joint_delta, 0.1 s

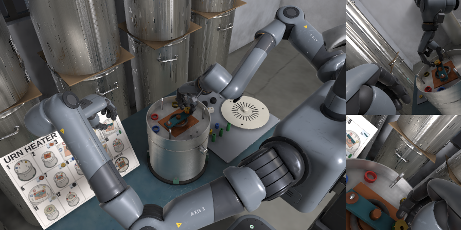R joints 99 41 -89 125 61 -84 110, 480 68 266, -1 -1 -100, 100 -3 -1, 22, tips 15 26 124, 25 65 124, 6 63 124, -14 43 56. L joints 26 63 17 92 116 -99 -47, 523 367 373, 10 -33 -94, -26 90 -35, 20, tips 17 -29 123, 25 -65 125, 6 -65 124, -14 -66 121. Torso joints 620. Base. Camera -51 624 991, 52 -48 -70, -67 -74 0

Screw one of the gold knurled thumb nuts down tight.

R473586492535453688253504t500497500i500503500m500503500r500499500 L501500499499500500500501t500501500i500500500m500500500r500500500
